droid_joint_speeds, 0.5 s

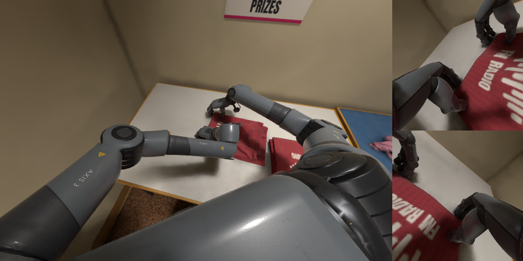R joints 22 58 -31 87 86 -53 -41, 583 -325 24, 0 1 -100, 63 78 1, 41, tips 17 18 124, 26 75 125, 6 75 125, -15 75 121. L joints 76 -8 -100 75 47 -93 136, 436 -204 30, 1 0 -100, -89 -46 -1, 40, tips 17 -19 124, 26 -75 125, 6 -75 125, -15 -75 121. Torso joints 711. Base. Head -20 55. Camera 117 -25 635, 54 -20 -82, -34 -94 0

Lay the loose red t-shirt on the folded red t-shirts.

[0.00, -0.01, 0.00, -0.01, 0.00, 0.00, -0.01, 0.57, 0.002, 0.000, -0.002, 0.000, 0.000, 0.000, 0.000, 0.000, 0.000, 0.000, 0.000, 0.000, -0.01, -0.01, -0.01, -0.02, -0.01, 0.01, 0.00, 0.58, 0.000, 0.000, 0.000, 0.000, 0.000, 0.000, 0.000, 0.000, 0.000, 0.000, 0.000, 0.000, 0.000, 0.000, 0.000, 0.000, 0.00, 0.00]
